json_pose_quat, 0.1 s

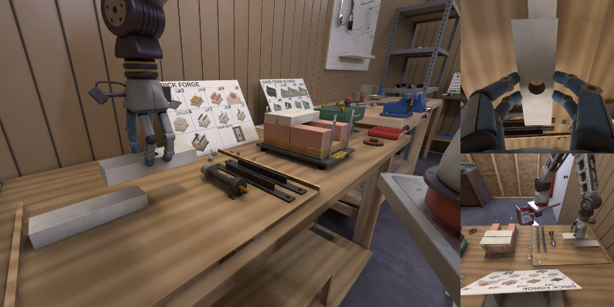R 797 -65 947, 3 -1 -100, 86 -50 3, 50, tips 18 -34 146, 18 32 146, -18 32 146, -18 -34 146. Base. Camera 501 288 1096, 30 -89 -34, -95 -32 -1
{"arm": {"position": [0.797, -0.065, 0.947], "rotation": [0.012, 0.867, 0.498, 0.012], "gripper": 0.050, "thumb": [0.018, -0.034, 0.146], "index": [0.018, 0.032, 0.146], "middle": [-0.018, 0.032, 0.146], "ring": [-0.018, -0.034, 0.146]}, "base": [0.000, 0.000, 0.000]}

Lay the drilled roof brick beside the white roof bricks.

{"arm": {"position": [0.766, -0.106, 0.960], "rotation": [0.019, 0.867, 0.498, 0.012], "gripper": 0.036, "thumb": [0.018, -0.005, 0.137], "index": [0.018, -0.009, 0.128], "middle": [-0.018, -0.009, 0.129], "ring": [-0.018, 0.008, 0.130]}}
